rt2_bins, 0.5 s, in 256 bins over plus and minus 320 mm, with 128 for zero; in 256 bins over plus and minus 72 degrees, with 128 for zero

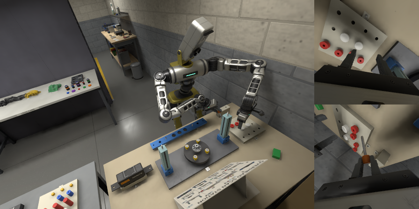R 284 150 877, 20 69 -69, -52 -52 -68, 20. L 454 220 864, 0 0 -100, 50 -86 0, 60. Base. Camera 1018 -411 1685, -78 10 -61, 25 95 -16

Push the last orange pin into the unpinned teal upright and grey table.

0 146 97 112 86 80 166 233 128 128 128 128 128 128 116 128 128 128
